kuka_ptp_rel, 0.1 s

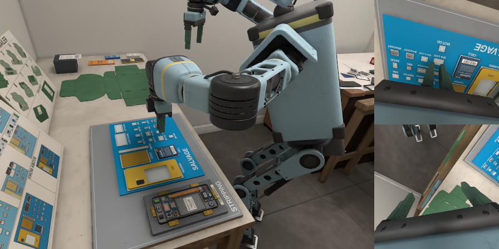R joints 139 0 -85 81 -67 98 -96, 425 77 271, 0 0 -100, 0 100 0, 110. L joints -33 97 51 121 -90 82 -99, 386 422 58, 0 -1 -100, -71 71 -1, 12. Torso joints 418. Base. Camera 50 990 518, 32 -77 -56, -91 -42 5

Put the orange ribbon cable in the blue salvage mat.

L: PTP_REL {A1 1.37, A2 -4.77, A3 0.65, A4 0.86, A5 -1.28, A6 3.19, A7 -3.01}
